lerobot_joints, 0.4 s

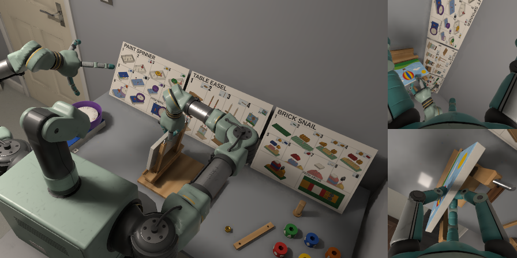R joints 92 13 -92 90 -123 90 -32, 540 38 235, 17 18 -97, -9 -98 -20, 9, tips 0 -20 146, 6 6 143, -7 6 143. L joints 84 80 -57 129 -133 81 72, 507 359 443, 81 -14 -57, 47 74 48, 142, tips 0 109 127, 95 -55 129, -94 -54 130. Torso joints 440. Camera -224 -400 1129, 65 29 -70, 46 -88 7
{"right_j1.pos": 91.7, "right_j2.pos": 13.3, "right_j3.pos": -92.1, "right_j4.pos": 90.1, "right_j5.pos": -122.7, "right_j6.pos": 90.2, "right_j7.pos": -32.4, "right_grip.pos": 6, "right_thumb_x.pos": 0.0, "right_thumb_y.pos": -19.5, "right_thumb_z.pos": 146.1, "right_index_x.pos": 6.3, "right_index_y.pos": 6.2, "right_index_z.pos": 143.1, "right_middle_x.pos": -6.5, "right_middle_y.pos": 6.2, "right_middle_z.pos": 143.1, "left_j1.pos": 84.2, "left_j2.pos": 80.1, "left_j3.pos": -57.5, "left_j4.pos": 128.7, "left_j5.pos": -132.6, "left_j6.pos": 81.2, "left_j7.pos": 72.4, "left_grip.pos": 100, "left_thumb_x.pos": 0.0, "left_thumb_y.pos": 109.2, "left_thumb_z.pos": 127.3, "left_index_x.pos": 94.9, "left_index_y.pos": -54.7, "left_index_z.pos": 129.1, "left_middle_x.pos": -93.8, "left_middle_y.pos": -53.8, "left_middle_z.pos": 130.0, "t1.pos": 439.6}

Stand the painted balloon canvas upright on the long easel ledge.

{"right_j1.pos": 91.0, "right_j2.pos": 13.8, "right_j3.pos": -92.9, "right_j4.pos": 90.6, "right_j5.pos": -123.2, "right_j6.pos": 89.9, "right_j7.pos": -32.3, "right_grip.pos": 5, "right_thumb_x.pos": 0.0, "right_thumb_y.pos": 8.4, "right_thumb_z.pos": 129.1, "right_index_x.pos": 3.1, "right_index_y.pos": -12.8, "right_index_z.pos": 135.8, "right_middle_x.pos": -3.3, "right_middle_y.pos": -12.6, "right_middle_z.pos": 135.7, "left_j1.pos": 84.2, "left_j2.pos": 80.1, "left_j3.pos": -57.5, "left_j4.pos": 128.7, "left_j5.pos": -132.6, "left_j6.pos": 81.2, "left_j7.pos": 72.4, "left_grip.pos": 100, "left_thumb_x.pos": 0.0, "left_thumb_y.pos": 108.4, "left_thumb_z.pos": 127.2, "left_index_x.pos": 95.4, "left_index_y.pos": -55.1, "left_index_z.pos": 128.5, "left_middle_x.pos": -95.7, "left_middle_y.pos": -55.3, "left_middle_z.pos": 128.9, "t1.pos": 439.6}
